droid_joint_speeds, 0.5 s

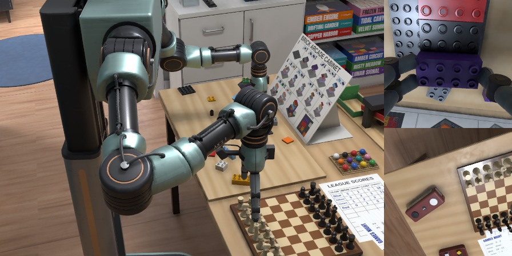R joints -4 72 133 74 -100 -49, 348 -360 326, 0 0 -100, 0 100 0, 126, tips 0 -75 146, 12 74 147, -12 74 147. L joints 8 29 82 29 -91 -75, 456 423 88, 1 -1 -100, -33 94 -1, 57, tips 0 38 145, 12 -37 146, -12 -37 146. Torso joints 768. Base. Camera 232 -1289 1107, -2 84 -54, 100 0 -3

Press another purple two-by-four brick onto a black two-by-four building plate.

[0.00, 0.00, 0.00, 0.00, 0.00, 0.00, 0.00, 0.000, 0.000, 0.000, 0.000, 0.000, 0.000, 0.000, 0.000, 0.000, 0.01, 0.00, 0.00, 0.00, -0.01, 0.00, 0.66, 0.000, 0.000, 0.000, 0.000, 0.000, 0.000, 0.000, 0.000, 0.000, -0.001, 0.000, 0.000, 0.000]
